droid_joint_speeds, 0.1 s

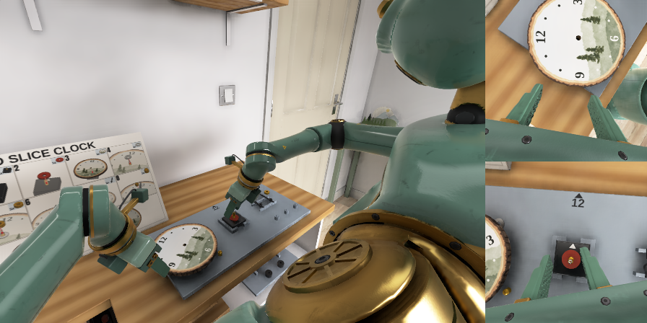R joints 93 20 -93 104 -148 91 42, 526 -10 67, 37 13 -92, 32 -95 -1, 40. L joints 58 66 -48 117 -121 91 -52, 470 262 86, 15 -38 -91, -93 -37 0, 66. Torso joints 251. Base. Camera 85 354 483, 68 -61 -41, -66 -75 3

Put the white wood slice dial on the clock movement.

[0.02, 0.03, 0.07, -0.15, 0.50, -0.45, -1.03, 0.41, 0.00, 0.00, 0.00, 0.00, 0.00, 0.00, 0.00, 0.40, 0.000, 0.000, 0.000, 0.00]
